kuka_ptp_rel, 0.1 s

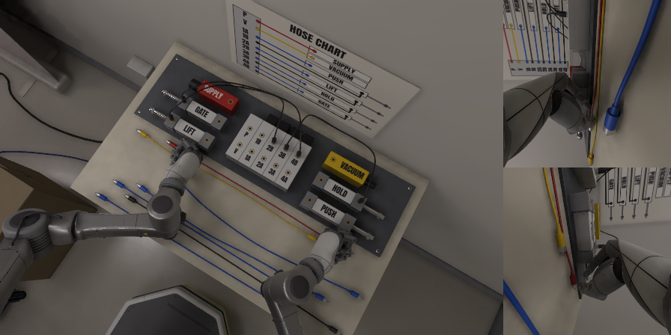R joints 26 35 -44 100 -19 -75 25, 686 -309 35, 32 -68 -66, 94 30 14, 5, tips 16 35 134, 17 66 135, 7 47 80, -11 44 71. L joints 32 32 -57 95 -23 -79 32, 690 232 15, 37 69 -62, -92 36 -15, 8, tips 16 -33 134, 17 -66 136, 7 -47 80, -11 -43 71. Torso joints 790. Base. Camera 529 -104 1087, 20 12 -97, 51 -86 0

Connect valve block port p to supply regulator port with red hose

R: PTP_REL {A1 -0.01, A2 -0.30, A3 -0.63, A4 -1.02, A5 -1.09, A6 0.23, A7 0.14}
R: GRIP(5.2)
L: GRIP(14.7)
